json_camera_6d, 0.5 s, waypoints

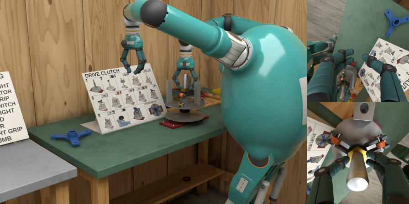R 156 -75 1887, 1 96 27, 98 4 -19, 39, tips 0 -28 145, 12 27 146, -12 27 146. L -84 -134 1597, 0 96 27, -88 -12 45, 19, tips 0 19 145, 12 -17 147, -12 -17 147. Base. Camera 604, -1 -96 -26
{"right": {"position": [0.156, -0.075, 1.887], "rotation": [0.190, -0.266, 0.945, 0.982, 0.043, -0.186], "gripper": 0.039, "thumb": [0.000, -0.028, 0.145], "index": [0.012, 0.027, 0.146], "middle": [-0.012, 0.027, 0.146]}, "left": {"position": [-0.084, -0.134, 1.597], "rotation": [-0.466, 0.242, -0.851, -0.885, -0.124, 0.449], "gripper": 0.019, "thumb": [0.000, 0.019, 0.145], "index": [0.012, -0.017, 0.147], "middle": [-0.012, -0.017, 0.147]}, "base": [0.000, 0.000, 0.000]}

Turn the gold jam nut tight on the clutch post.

{"right": {"position": [0.157, -0.075, 1.887], "rotation": [0.916, -0.115, 0.384, 0.401, 0.242, -0.884], "gripper": 0.012, "thumb": [0.000, -0.018, 0.143], "index": [0.012, 0.019, 0.145], "middle": [-0.012, 0.019, 0.145]}, "left": {"position": [-0.084, -0.134, 1.597], "rotation": [-0.466, 0.242, -0.851, -0.885, -0.124, 0.449], "gripper": 0.019, "thumb": [0.000, 0.019, 0.145], "index": [0.012, -0.017, 0.147], "middle": [-0.012, -0.018, 0.147]}, "base": [0.000, 0.000, 0.000]}
